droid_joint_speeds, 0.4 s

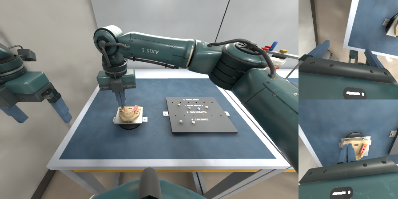R joints 100 -4 -86 74 -80 96 -110, 430 101 72, -1 1 -100, 14 -99 -1, 3. L joints -7 125 26 128 -53 81 -134, 311 277 124, 0 0 -100, 0 -100 0, 110. Torso joints 273. Base. Head 0 40. Camera 115 0 350, 77 0 -64, 0 -100 0

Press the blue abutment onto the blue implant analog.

[0.00, 0.00, 0.00, 0.00, 0.00, 0.00, 0.00, 0.84, 0.00, 0.00, 0.00, 0.00, 0.00, 0.00, 0.00, 0.00, 0.000, 0.000, 0.000, 0.000, 0.00, 0.00]
